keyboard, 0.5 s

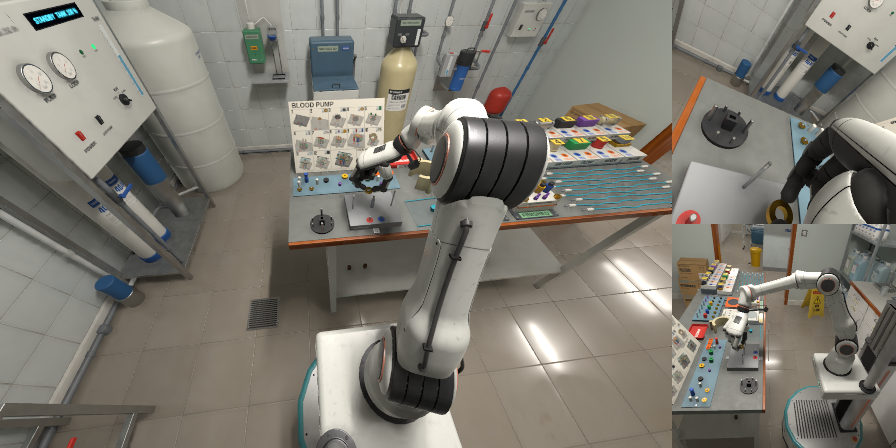R 121 564 630, 0 100 2, -96 -1 28, 11, tips 25 43 155, 25 86 157, 9 64 89, -15 61 79, -31 59 72. Base. Camera 671, 0 77 64, 100 0 0

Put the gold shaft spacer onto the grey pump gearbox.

> d15 f5 s11 x11
